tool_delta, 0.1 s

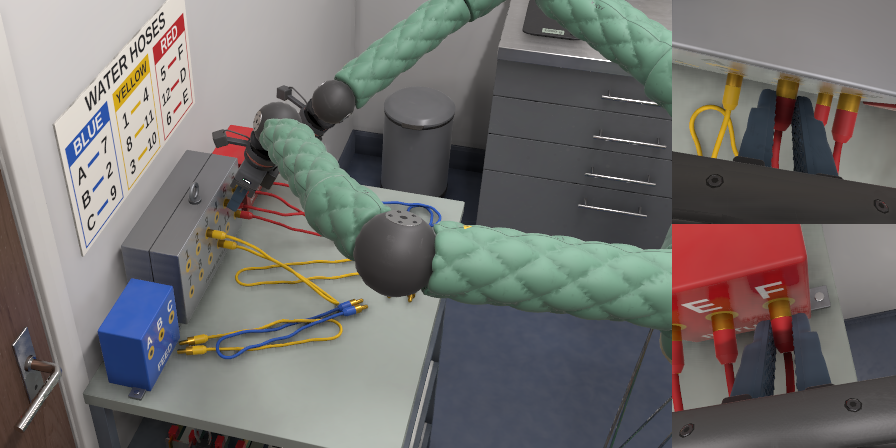R -126 1159 1652, -62 77 16, 26 0 97, 15. L -187 1111 1434, -43 90 10, 25 1 97, 14. Base. Camera 1238, 0 63 78, 100 -1 0

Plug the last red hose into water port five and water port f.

R499499501500499500515 L499500500500499500516
